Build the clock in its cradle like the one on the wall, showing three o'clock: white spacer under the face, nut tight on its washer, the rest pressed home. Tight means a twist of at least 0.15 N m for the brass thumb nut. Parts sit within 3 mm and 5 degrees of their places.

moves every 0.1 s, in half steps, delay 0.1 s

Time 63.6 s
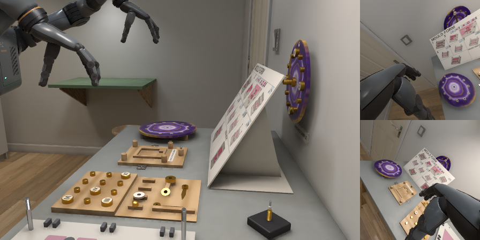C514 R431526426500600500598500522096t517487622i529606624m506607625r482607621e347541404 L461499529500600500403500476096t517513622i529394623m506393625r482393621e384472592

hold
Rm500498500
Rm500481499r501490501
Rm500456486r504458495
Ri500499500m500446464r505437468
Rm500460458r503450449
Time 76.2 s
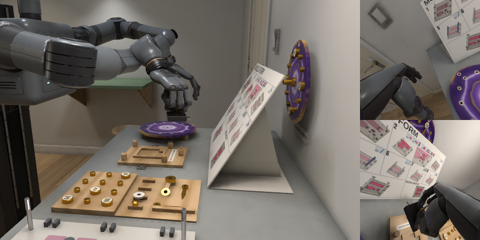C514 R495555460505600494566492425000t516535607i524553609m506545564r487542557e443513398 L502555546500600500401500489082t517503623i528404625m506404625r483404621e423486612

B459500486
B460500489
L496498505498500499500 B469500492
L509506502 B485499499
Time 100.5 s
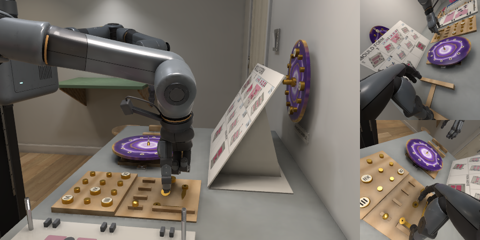C514 R492577391496596471512529595042t517507618i527586620m506544575r487541567e411500387 L480557514500600500432500573082t517503624i528404624m506404625r483404621e420493607

R498500490
R497500487
R497500487
R499502486
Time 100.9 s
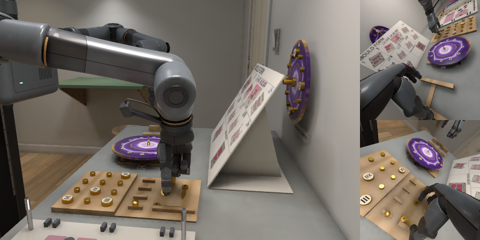C514 R492578389496596471512529595042t517507618i527586620m506544575r487541567e411501387 L480557514500600500432500573082t517503624i528404624m506404625r483404621e420493607

R499504486
R499504486
R499504486
hold
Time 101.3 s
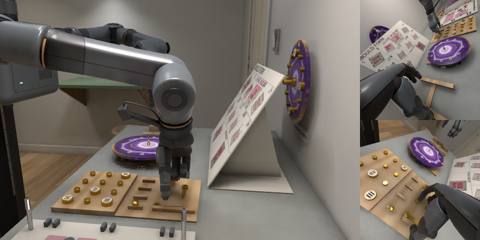C514 R491578386496596471512529595042t517507618i527586620m506544575r487541567e411502387 L480557514500600500432500573082t517503624i528404624m506404625r483404621e420493607

hold
R501496506
R501490508
R501478506
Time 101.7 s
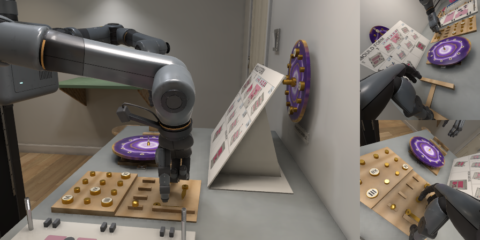C514 R491578385496596471512529595042t517507618i527586620m506544575r487541567e411502387 L480557514500600500432500573082t517503624i528404624m506404625r483404621e420493607

R500472503
R500480500
R500492500
hold
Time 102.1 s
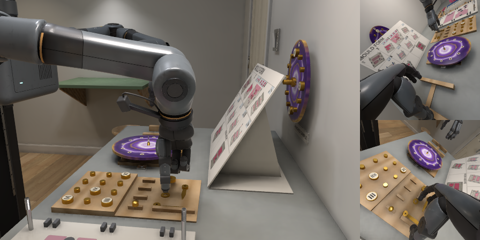C514 R492574386497596471512529595042t517507618i527586620m506544575r487541567e410500386 L480557514500600500432500573082t517503624i528404624m506404625r483404621e420493607

R500500500
R499500502500504500500t500503496i500497496
R497504503503524500500t500508490i499492490
R498506506504546498500t500512490i499489490e481488482
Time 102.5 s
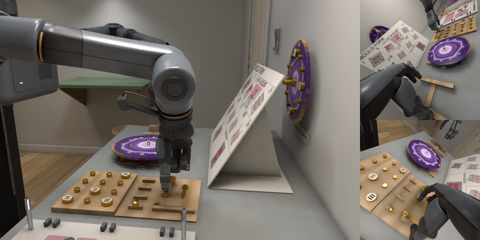C514 R492574386495596472515529595038t517509616i527583617m506544575r487541567e410500386 L480557514500600500432500573082t517503624i528404624m506404625r483404621e420493607

R498506506505556497500t500511494i499489494
R498506506507556498500t500503500i500501500
R496508505508556496500t500503499i500497499m500500499r500500498
R499506504507556495500t500503499i500496499m500500501r500499500
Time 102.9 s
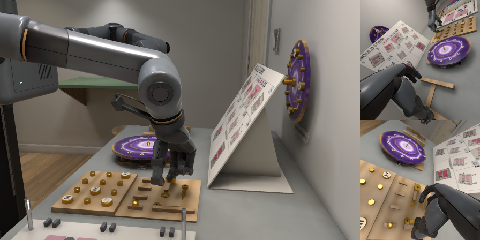C514 R491575388486597480552524582023t517519609i526575610m506544575r487541567e404498382 L480557514500600500432500573082t517503624i528404624m506404625r483404621e421493607

R497506503505556494500e467480481
R497504503502558494500t500499500i500499500
R497504503502558494500t500501500i500498500m500500498r500500499
R496504505503556493500t500500501i500499500m500500499r500501500
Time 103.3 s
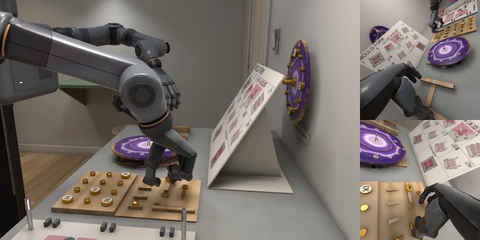C514 R490576388484598489583520552019t517521608i526570609m506544575r487540567e397494378 L480557514500600500432500573082t517503624i528404624m506404625r483404621e421493607

R497506503503556493500t500501500e479474494
R497506503503558493500t500503499i500497499m500500499r500500498
R496504505501558493500t500501500i500500501m500500501r500499500
R496504505501558493500i500501501r500500501
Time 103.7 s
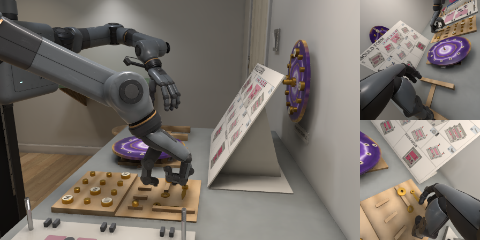C514 R490578390486599498598514513015t517524607i526567608m506544574r487540566e393489376 L480557514500600500432500573082t517503624i528404624m506404625r483404621e421493607

R499506504501558493500r500500501
R497506503499558492500
R497504503498558490500
R499504504498558493500
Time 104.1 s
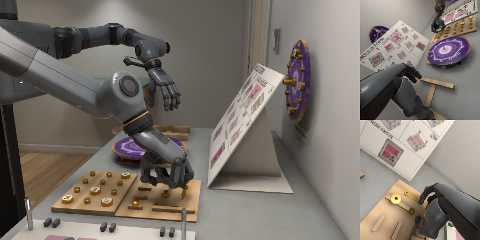C514 R489579391491600502595509471016t517523608i526569609m506544575r487540567e391490375 L480557514500600500432500573082t517503624i528404624m506404625r483404621e421493607

R499506507498556493500
R498508506495556493500
R498506506495556493500e533510516
R497510507497554495500
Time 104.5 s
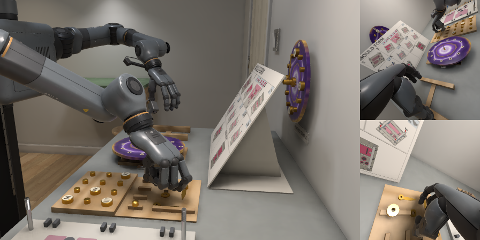C514 R489580392497600502574503433016t517523608i526569609m506544575r487540567e394493376 L480557514500600500432500573082t517503624i528404624m506404625r483404621e421493607

R498514506495542496500
R499518504497528497500
R500514500498514499500
hold
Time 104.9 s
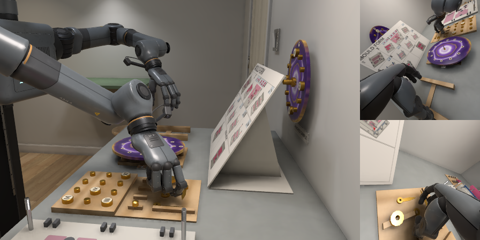C514 R489584393500600500553500415016t517523608i526569609m506544575r487540567e400496379 L480557514500600500432500573082t517503624i528404624m506404625r483404621e420493607

hold
hold
R500502503
R502508501
R500512500
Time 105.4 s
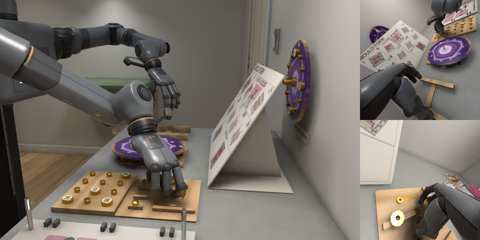C514 R489584393500600500553500415016t517523608i526569609m506544575r487540567e401497379 L480557514500600500432500573082t517503624i528404624m506404625r483404621e420493607

R500512500
R500508500
hold
hold
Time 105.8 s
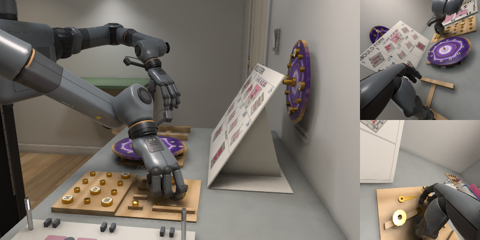C514 R489586393501600500553500415016t517524608i526569609m506544575r487540567e401498380 L480557514500600500432500573082t517503624i528404624m506404625r483404621e421493607

R498504499t500503500i500497500
R500502497t500505500i499495500
R500500497
Ri500495500
Ri500495500
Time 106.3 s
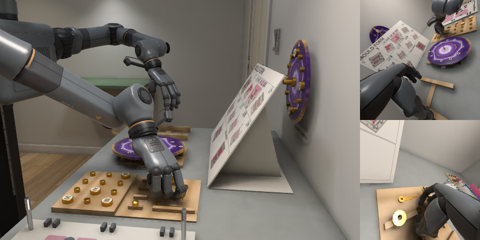C514 R489586393500600500553500415011t517527608i526565609m506544575r487540567e401498380 L480557514500600500432500573082t517503624i528404624m506404625r483404621e420493607

Ri500495500
Rt500497500i500495500
Ri500495500
Ri500495500
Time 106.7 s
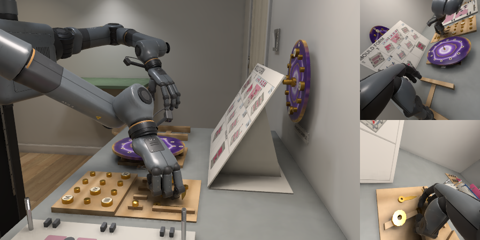C514 R489586393500600500553500415007t518528608i525559609m506544575r487540567e401498380 L480557514500600500432500573082t517503624i528404624m506404625r483404621e420493607

Ri499495500
R499492502i499495500
R499482502t500503499i500499498m500500499
R500470500t500506498i500498497m500500497r500500497
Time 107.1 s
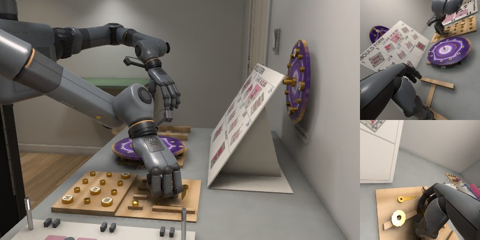C514 R489585393500600500553500415008t518525608i524554610m506544575r487540567e401497379 L480557514500600500432500573082t517503624i528404624m506404625r483404621e420493607

R499464504500498500500t500504499i500499498e496480499
R493460531500490500500t500501499m500500497r500500497e494476501 Le500508503
R486460558500480500500m500500497r500500497e491476498
R479464586499466502500m500500497r500501498e491480498
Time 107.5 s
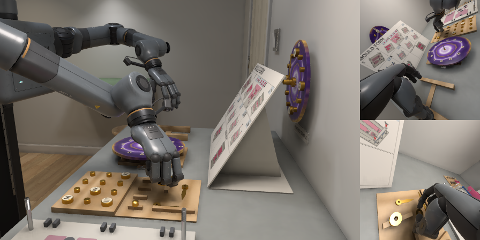C514 R488578395500600500555500417006t517527608i525556610m506544572r487540564e399493379 L480557514500600500432500573082t517503624i528404624m506404625r483404621e421493607

R476466602500456500500e493482499
R474472611502448501500
R473476612502444501500
R473480612500444500500t501502499i500496498m500500499r500500499
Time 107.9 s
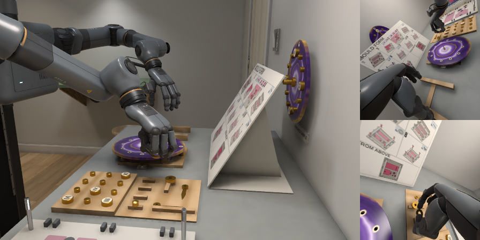C514 R484570417500600500579500438006t517527608i525556609m506544569r487541562e398489379 L480557514500600500432500573082t517503624i528404624m506404625r483404621e420494607

R474484611500446500500m500500498r500501498e512490510
R476490609502452501500i500495497e521494515
R476496602502460501500t500502499i500496497m500500498r500501498e529498521
R482508576502474501500i500496498
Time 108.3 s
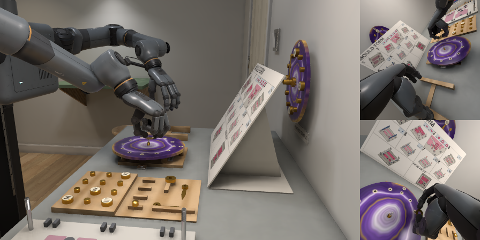C514 R478567441500600500597500474006t518527608i525556609m506544567r487542560e401488381 L480557514500600500432500573082t517503624i528404624m506404625r483404621e420494607

R490518541500486500500t500501499i500497498
R496516517m500500501r500499501
Rm500500502r500499502
hold
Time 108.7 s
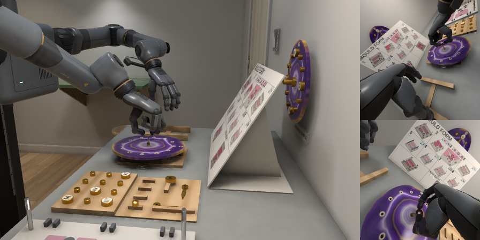C514 R476569453500600499599500487006t517527608i525556609m506544566r487542559e405490384 L480557514500600500432500573082t517503624i528404624m506404625r483404621e420494607

hold
R500500503
R502502507
R502508507
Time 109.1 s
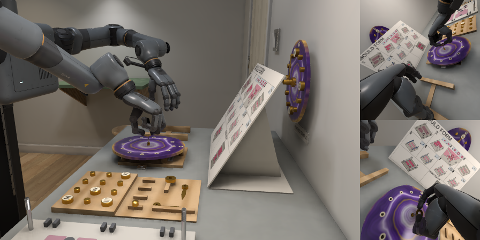C514 R476569453500600500599500487006t517527608i525556609m506544568r487541561e406490384 L480557514500600500432500573082t517503624i528404624m506404625r483404621e420494607

R500512503
R498518499
R498520499
R500520500
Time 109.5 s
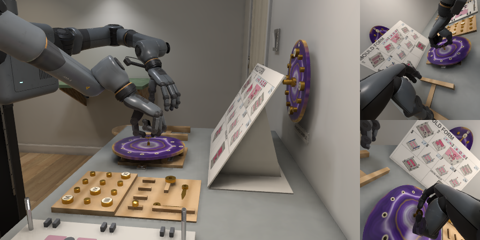C514 R476572454500600500599500487006t517527608i525556609m506544568r487541561e407492384 L480557514500600500432500573082t517503624i528404624m506404625r483404621e420494607

R500518500
R500516500
R500512500
R500506500
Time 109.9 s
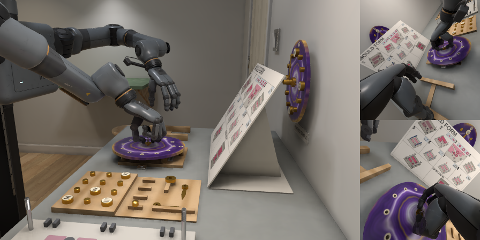C514 R476576454500600500599500487006t517527608i525556609m506544568r487541561e408494385 L480557514500600500432500573082t517503624i528404624m506404625r483404621e420494607

hold
hold
Rt500501499i500499499
Rt501500500i500499500
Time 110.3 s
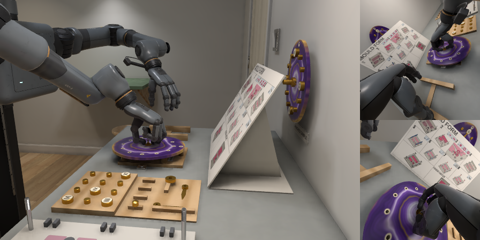C514 R476577454500600500599500487006t517527608i525556609m506544568r487541561e408495385 L480557514500600500432500573082t517503624i528404624m506404625r483404621e420494607

Rt500499500i500501500
Rt500498500i500502500
Rt500497500i501504500
Rt499492501i501513500m500500503r500499503
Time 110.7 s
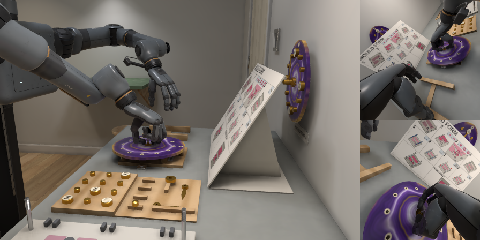C514 R476577454500600500599500487008t518526608i525557609m506544568r487541561e408495385 L480557514500600500432500573082t517503624i528404624m506404625r483404621e420494607

Rt500492500i502514500m500500505r500499504
Rt500495501m500500505r500499504
Rt500498499r500500503
Rt500500499m500500502
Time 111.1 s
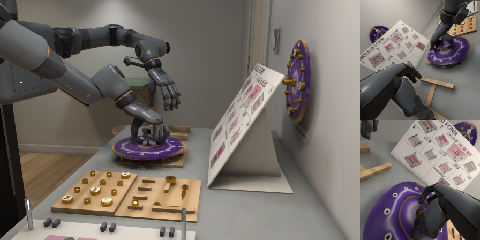C514 R476577454500600500599500487023t517518608i526571609m506544573r487540565e408495385 L480557514500600500432500573082t517503624i528404624m506404625r483404621e420494607

hold
Rt500502500
R500494500t500503500
R499482502
R499470502
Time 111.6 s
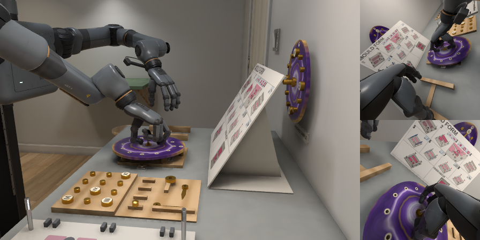C514 R476576454500600500599500487022t517519607i526572609m506544575r487540566e408494385 L480557514500600500432500573082t517503624i528404624m506404625r483404621e420494607

R500460500e493472499
R504462485500488500500
R513474462500468500500
R521488445502452501500
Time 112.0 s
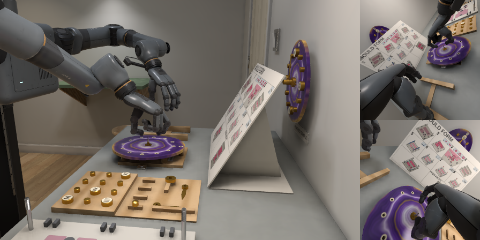C514 R477569453500600500600500491021t517521607i526572609m506544575r487540566e405489383 L480557514500600500432500573082t517503624i528404624m506404625r483404621e420494607

R522498441500444503500
R520504447499440502500
R518506453500440500500e483470499
R516506459500446500500
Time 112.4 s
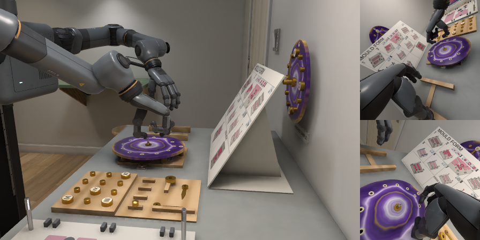C514 R481568441499600500595501531021t517521607i526572609m506544575r487540566e395486378 L480557514500600500432500573082t517503624i528404624m506404625r483404621e420494607

R515506463500452500500
R512506466499456502500
R514506467499454502500e508534494
R512508466500448500500e505568484
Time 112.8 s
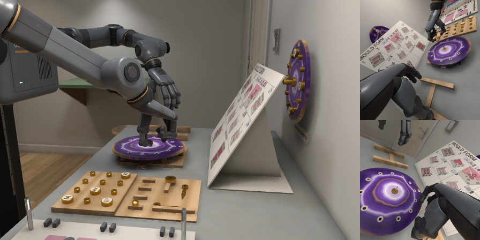C514 R484569432500600500578500563021t517521607i526572609m506544575r487540566e396480380 L480557514500600500432500573082t517503624i528404624m506404625r483404621e420494607

R512512460502442501500
R514510460502440501500
R517512460500438500500
R518514455500438500500
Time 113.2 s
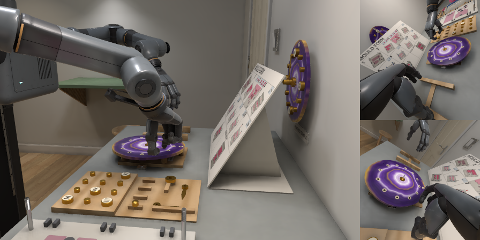C514 R487571424500600500546500589021t517521607i526572609m506544575r487540566e399494379 L480557514500600501432500573082t517503624i528404624m506404625r483404621e420494607

R520518450500440500500
R523524444499442502500
R520528450499450502500
R512532469500468500500
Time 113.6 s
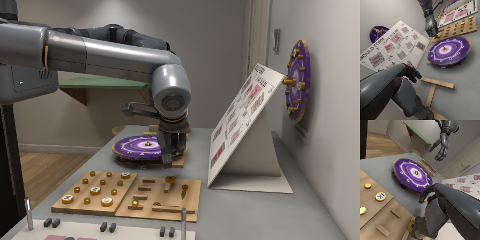C514 R491575413500600501502499600021t517521607i526572609m506544575r487540566e411504387 L480557514500600500432500573082t517503624i528404624m506404625r483404621e420494607

R504528485498484499500e523512529
Re511502512
R500500497497500500500
hold
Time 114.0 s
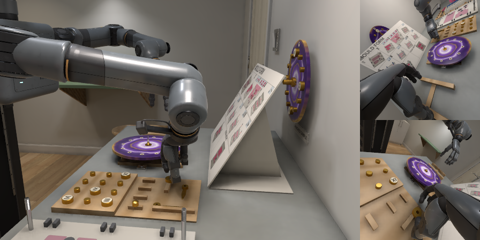C514 R493581409500600501486499599021t517521607i526572609m506544575r487540566e417508394 L480557514500600500432500573082t517503624i528404624m506404625r483404621e420494607

hold
hold
R503510500t500501500i500498500
R503518500t500504500i500495500
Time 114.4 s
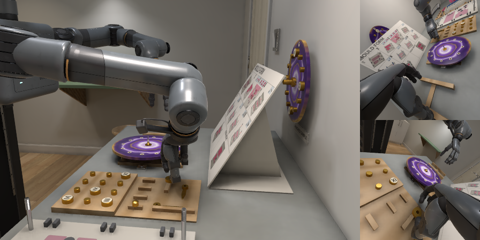C514 R493581409500600500486500599021t517521607i526572609m506544575r487540566e417508394 L480557514500600500432500573082t517503624i528404624m506404625r483404621e420494607

R502514501
R500504500t500504500i500495500
Ri500495500
Rt500502500i500495500
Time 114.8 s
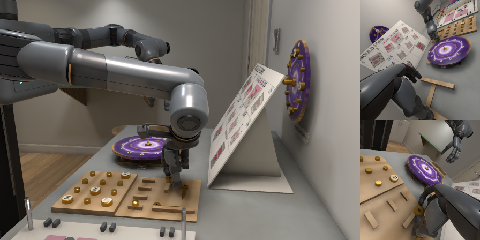C514 R493583409500600500486500599014t517524607i526567609m506544575r487540566e418510396 L480557514500600500432500573082t517503624i528404624m506404625r483404621e420494607

Rt500502500i500495500
R500498500i500499500
R500492500t500501499i500498498
R500482500t501504498i500495497m500500497r500500497
